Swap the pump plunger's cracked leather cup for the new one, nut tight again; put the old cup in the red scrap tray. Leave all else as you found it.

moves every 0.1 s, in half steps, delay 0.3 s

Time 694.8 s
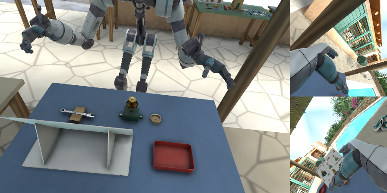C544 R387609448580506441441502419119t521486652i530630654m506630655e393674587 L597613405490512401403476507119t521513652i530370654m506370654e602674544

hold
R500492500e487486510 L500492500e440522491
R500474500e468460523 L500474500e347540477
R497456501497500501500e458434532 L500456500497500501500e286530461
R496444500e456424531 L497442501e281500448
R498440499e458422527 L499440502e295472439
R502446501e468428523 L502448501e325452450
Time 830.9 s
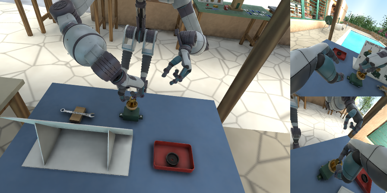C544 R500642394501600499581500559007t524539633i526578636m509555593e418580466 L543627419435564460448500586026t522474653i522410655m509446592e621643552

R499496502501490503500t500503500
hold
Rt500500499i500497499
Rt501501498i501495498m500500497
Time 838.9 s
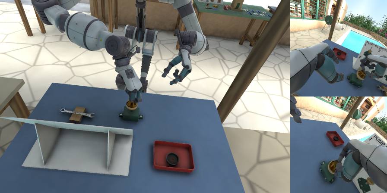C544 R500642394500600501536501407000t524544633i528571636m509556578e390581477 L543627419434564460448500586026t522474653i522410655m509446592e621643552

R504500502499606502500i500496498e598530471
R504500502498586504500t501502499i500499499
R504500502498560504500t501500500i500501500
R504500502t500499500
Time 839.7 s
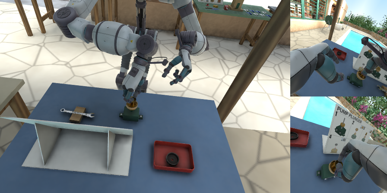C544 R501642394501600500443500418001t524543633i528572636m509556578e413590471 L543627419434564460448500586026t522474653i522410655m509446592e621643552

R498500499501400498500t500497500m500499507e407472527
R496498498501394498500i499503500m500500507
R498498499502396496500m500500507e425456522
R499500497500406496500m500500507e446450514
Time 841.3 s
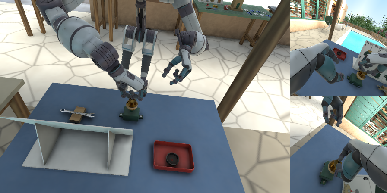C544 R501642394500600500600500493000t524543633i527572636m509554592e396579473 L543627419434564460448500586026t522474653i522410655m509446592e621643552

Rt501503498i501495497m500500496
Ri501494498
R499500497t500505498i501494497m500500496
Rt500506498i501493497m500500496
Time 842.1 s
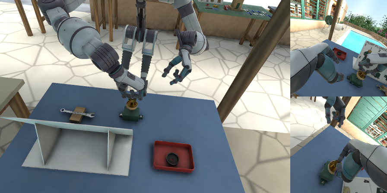C544 R501642394500600500600500494000t525543633i527571636m509554586e397578473 L543627419434564460448500586026t522474653i522410655m509446592e621643552

R496500498500552500500i502490495
R496500498500558500500t501509496e465472511
R498500499499558497500t500510495
R498500499499556497500i502489494
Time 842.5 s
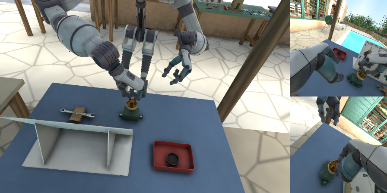C544 R501642394499600500595501469000t525543633i528571636m509555582e392576475 L543627419434564460448500586026t522474653i522410655m509446592e621643552

R497500501500556500500t501511495
R497500501500556500500e493490501
R497500501500556500500t501512494i502488493
R497500501498552499500
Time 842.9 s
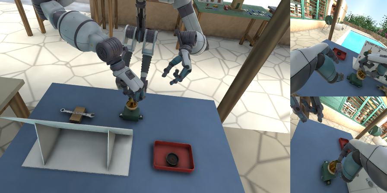C544 R501642394500600501575501434000t524543633i528571636m509555582e388572476 L543627419434564460448500586026t522474653i522410655m509446592e621643552

R499500502498544499500t501513493i502487492m500500499
R500500500499540502500
R500500500499538502500t502513493i502486492m500500498e517508492
R500500500500538500500t502509495i501490494m500501498
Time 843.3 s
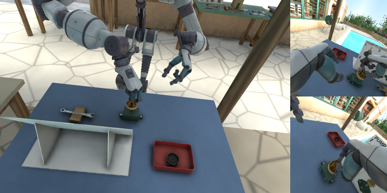C544 R500642394501600500546500411000t524543633i528571636m509555581e388574476 L543627419434564460448500586026t522474653i522410655m509446592e621643552

R497500501500538500500t502507497i500492496m500501498
R497500501500530500500t503509496i500491495
Rt503510495i501489494
R497500501499504502500t504512494i502488493
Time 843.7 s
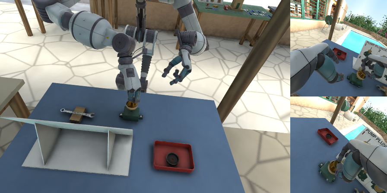C544 R500642394501600500520500402000t523543633i528571636m509556579e391576475 L543627419434564460448500586026t522474653i522410655m509446592e621643552

Rt505514493i503487492
R500500500500500500500t505516492i503485491
hold
hold
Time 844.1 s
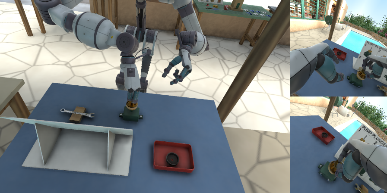C544 R500642394500600500514500401001t523543634i528571636m509556579e393577474 L543627419434564460448500586026t522474653i522410655m509446592e621643552

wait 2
Rt503509496i502491496
Rt500501500i500499500
Rt500499500i500501500
hold
Rt500498500i500502500
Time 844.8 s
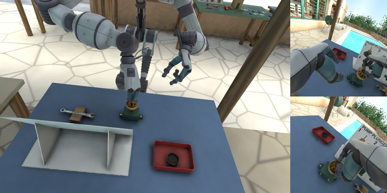C544 R500642394500600500514500401001t523543634i527571636m509556579e393577474 L543627419434564460448500586026t522474653i522410655m509446592e621643552

Rt500497500i499505500m500499504
Rt501495499i499507499m500498508
Rt501497499i499505499m500498509
Rm500499509
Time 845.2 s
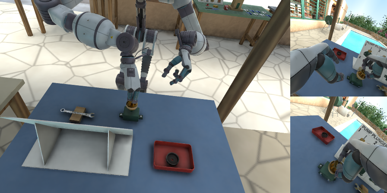C544 R500642394500600500514500401004t522540634i527574636m509555581e393577474 L543627419434564460448500586026t522474653i522410655m509446592e621643552

Rt501500500m500500506
Rm500501504
hold
Rm500500501
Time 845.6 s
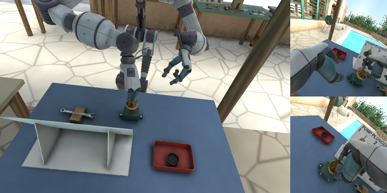C544 R500642394500600500514500401008t524538633i526578635m509554591e393577474 L543627419434564460448500586026t522474653i522410655m509446592e621643552

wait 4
R497498501
hold
R498500499
hold
hold
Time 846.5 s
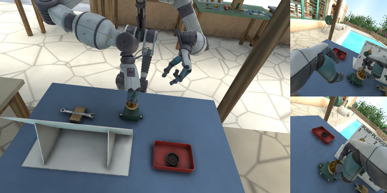C544 R500642394500600500514500401008t524538633i526578635m509554592e392577474 L543627419434564460448500586026t522474653i522410655m509446592e621643552

R498484499t500499500i500502500
R496466500t500495500i499505500
R490452509496500500500t500491502i499508500
R483454519490500498500t500490502i499510500
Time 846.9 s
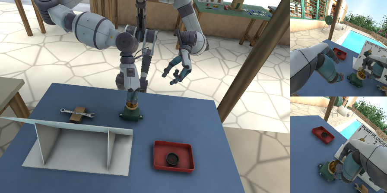C544 R500641394500600500514500401008t524538633i526578635m509554592e392577474 L543627419434564460448500586026t522474653i522410655m509446592e621643552

R467452531479500493500t500492500i499508500e441490531
R454452541471500492500t500495499e420496548
R447452551467500490500e415506561
R446450553465500489500e418514567
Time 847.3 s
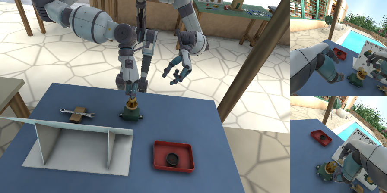C544 R495630398503599489513489402025t524527634i525590635m509554592e385574477 L543627419434564460448500586026t522474653i522410655m509446592e621643552

R447452551465500489500e421518572
R448454549465500489500e426520575
R451454548467500490500
R453460547469500491500
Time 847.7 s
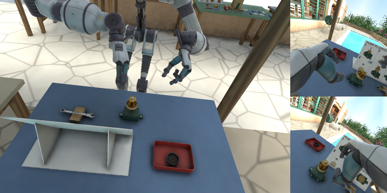C544 R486620407510594468512467406027t524525633i525591635m509554592e368576491 L543627419434564460449500586026t522474653i522410655m509446592e621643552

R462470536475500493500
R474480524482500496500
R489492510
R497498501
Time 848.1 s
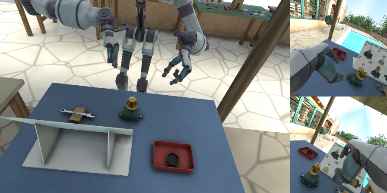C544 R476611415516584448509446416027t524525633i525591635m509554592e356580506 L543627419434564460449500586026t522474653i522410655m509446592e621643552

hold
hold
hold
hold
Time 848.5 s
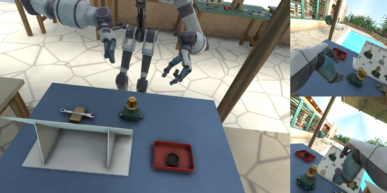C544 R475609416516582445509443418027t524525633i525591635m509554592e354581508 L543627419434564460448500586026t522474653i522410655m509446592e621643552

hold
hold
hold
hold
hold
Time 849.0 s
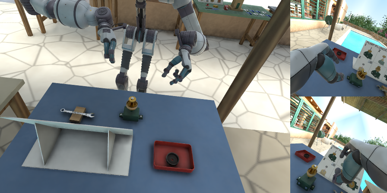C544 R475609416516582445509443418027t524525633i525591635m509554592e354581508 L543627419434564460448500586026t522474653i522410655m509446592e621643552

hold
hold
hold
hold
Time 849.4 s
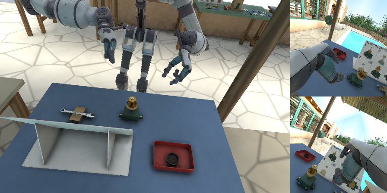C544 R475609416516582445509443418027t524525633i525591635m509554592e354581508 L543627419434564460448500586026t522474653i522410655m509446592e621643552

hold
hold
hold
hold
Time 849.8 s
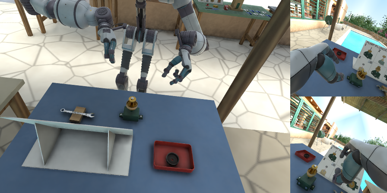C544 R475609416516582445509443418027t524525633i525591635m509554592e354581508 L543627419434564460448500586026t522474653i522410655m509446592e621643552

done
